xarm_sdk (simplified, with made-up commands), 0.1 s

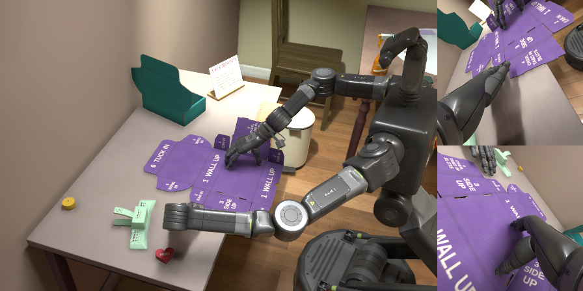R 496 216 816, 6 3 -100, 73 68 7, 96, tips 14 -14 122, 21 106 124, 4 106 126, -13 107 121, -28 103 103. L 485 574 796, 0 0 -100, -45 89 0, 28, tips 55 -104 74, 26 -141 101, 4 -153 102, -18 -145 97, -40 -123 85. Base. Camera -34 1243 1861, 41 -65 -64, -84 -54 2
right.set_servo_cartesian([496.2, 216.3, 815.5, 176.1, 1.3, 133.0])
right.set_gripper_position(850)
right.move_thumb(14.5, -13.5, 122.3)
right.move_index(21.1, 106.2, 124.0)
right.move_middle(4.1, 106.3, 125.8)
right.move_ring(-12.8, 107.1, 121.1)
right.move_little(-27.7, 103.3, 102.8)
left.set_servo_cartesian([484.8, 574.2, 795.9, 179.9, -0.1, -153.4])
left.set_gripper_position(249)
left.move_thumb(55.3, -103.8, 74.3)
left.move_index(26.3, -140.7, 100.5)
left.move_middle(3.8, -153.0, 102.3)
left.move_ring(-18.0, -145.0, 97.3)
left.move_little(-39.6, -123.4, 85.0)
base.move(0.0, 0.0, 0.0)

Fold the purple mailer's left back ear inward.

right.set_servo_cartesian([495.0, 214.6, 808.6, 168.9, 5.6, 132.6])
right.set_gripper_position(798)
right.move_thumb(16.8, -9.1, 123.6)
right.move_index(21.0, 106.1, 124.2)
right.move_middle(4.6, 106.9, 126.6)
right.move_ring(-12.8, 106.9, 121.2)
right.move_little(-27.9, 104.9, 102.5)
left.set_servo_cartesian([485.3, 574.4, 795.7, 179.9, -0.1, -153.4])
left.set_gripper_position(248)
left.move_thumb(56.2, -104.1, 74.5)
left.move_index(27.2, -143.2, 97.1)
left.move_middle(3.9, -153.2, 102.1)
left.move_little(-39.6, -123.5, 85.2)
base.move(0.0, 0.1, 0.0)
